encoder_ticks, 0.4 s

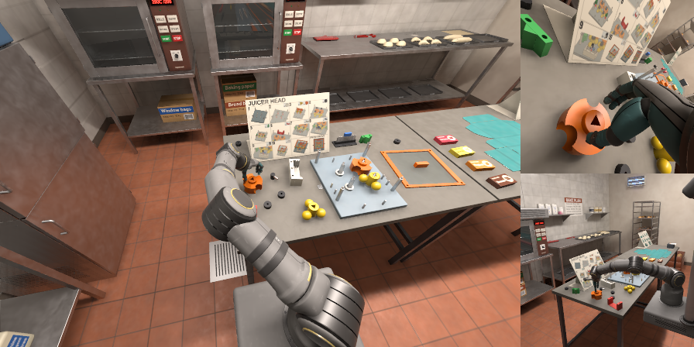R joints -47 63 -52 72 11 50 75, 603 61 73, 0 0 -100, 48 -88 0, 53, tips 12 7 104, 17 72 105, 3 72 105. Torso joints 591. Base. Head -12 47. Camera 18 144 713, 67 -14 -73, -20 -98 0
1512,2767,1457,2872,2168,2621,2903,53,12,7,104,17,72,105,3,72,105,591,0,0,2048,1917,2582

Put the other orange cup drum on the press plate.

1512,2778,1463,2879,2171,2605,2909,43,12,12,104,18,67,105,3,67,105,591,0,0,2048,1916,2582
